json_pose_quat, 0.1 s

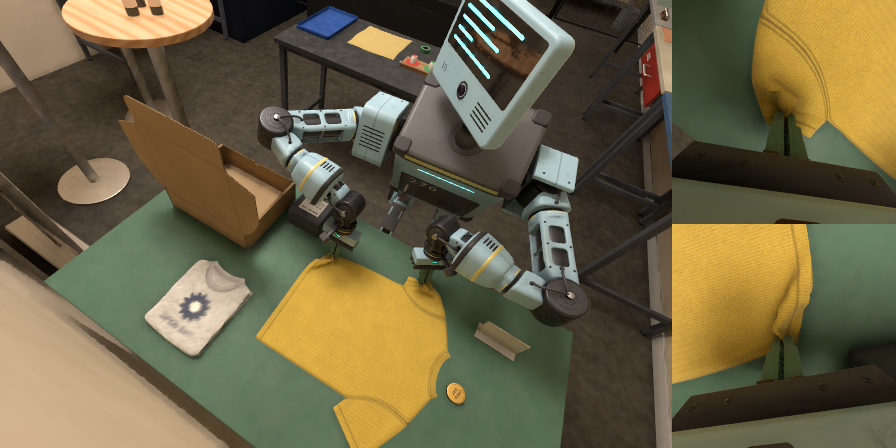R 412 -212 17, 21 -2 -98, -7 -100 1, 4. L 357 75 22, 22 13 -97, 47 -88 -1, 4. Base. Camera 912 -57 900, -56 -19 -81, -45 89 10
{"right": {"position": [0.412, -0.212, 0.017], "rotation": [0.007, 0.994, -0.034, 0.106], "gripper": 0.004}, "left": {"position": [0.357, 0.075, 0.022], "rotation": [0.035, -0.963, -0.240, -0.122], "gripper": 0.004}, "base": [0.000, 0.000, 0.000]}

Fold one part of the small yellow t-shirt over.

{"right": {"position": [0.415, -0.212, 0.024], "rotation": [0.004, 0.994, -0.034, 0.102], "gripper": 0.000}, "left": {"position": [0.362, 0.076, 0.035], "rotation": [0.034, -0.965, -0.231, -0.117], "gripper": 0.000}}
